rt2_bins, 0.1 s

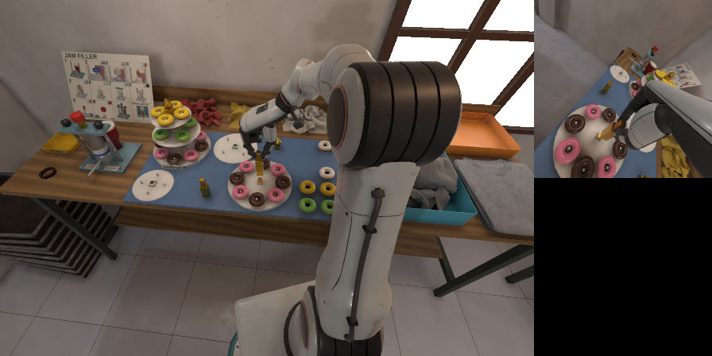R 587 33 167, 0 1 -100, 34 94 1, 2, tips 21 48 177, 23 79 179, 9 64 89, -15 60 80, -31 59 73. Base. Camera 16 138 726, 63 -15 -76, -23 -97 0

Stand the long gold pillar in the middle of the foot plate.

0 127 127 125 128 128 128 255 128 128 128 128 128 128 128 128 128 128 128 128 128 128 128 128 128 128
